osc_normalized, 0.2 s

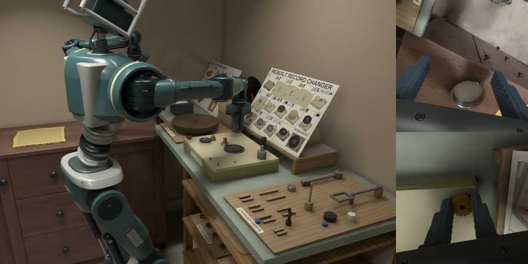R 610 -72 74, 0 0 -100, 100 -9 0, 24. L 309 330 252, 0 0 -100, -100 1 0, 80. Base. Camera -397 -1093 583, 57 75 -35, 80 -60 1

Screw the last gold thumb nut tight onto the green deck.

[0.004, 0.002, -0.001, 0.002, -0.003, -0.648, 0.66, 0.000, 0.000, 0.000, 0.000, 0.000, 0.000, -0.45, 0.000, 0.000, 0.000]
